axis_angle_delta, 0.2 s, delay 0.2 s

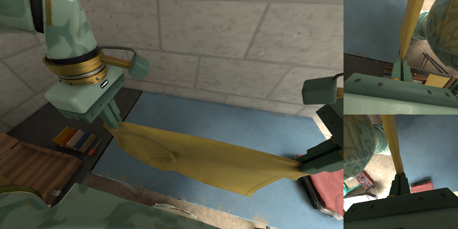R 257 -199 1192, 0 0 -100, 100 -1 0, 3. L 259 186 1192, 1 0 -100, -100 -1 -1, 4. Base. Camera 128 19 1411, 64 16 -76, 24 -97 0

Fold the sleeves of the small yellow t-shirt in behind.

right position: -0.1 0.0 0.1; rotation: -0.99 0.11 0.03 0.3; gripper: 0.2
left position: -0.1 0.0 0.0; rotation: 0.76 0.44 -0.48 0.1; gripper: 0.1
base: 0.0 0.0 0.0
